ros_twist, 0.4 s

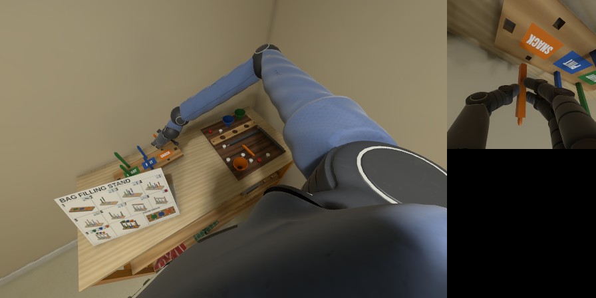R 856 -16 142, 63 29 -72, -52 85 -11, 5, tips 0 -14 176, 15 12 178, -15 15 178. Base. Head -31 53. Camera 122 -43 866, 51 -31 -80, -52 -85 0

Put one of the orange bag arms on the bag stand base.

twist: {linear: {x: 0.008, y: 0.017, z: -0.051}, angular: {x: 0.00, y: -0.01, z: -0.02}}
gripper: {position: 0.000}
thumb: {thumb_x: 0.000, thumb_y: 0.000, thumb_z: 0.000}
index: {index_x: 0.000, index_y: 0.000, index_z: 0.000}
middle: {middle_x: 0.000, middle_y: 0.000, middle_z: 0.000}
cmd_vel: {linear: {x: 0.000, y: 0.000}, angular: {z: 0.002}}
head: {pan: 0.00, tilt: 0.00}
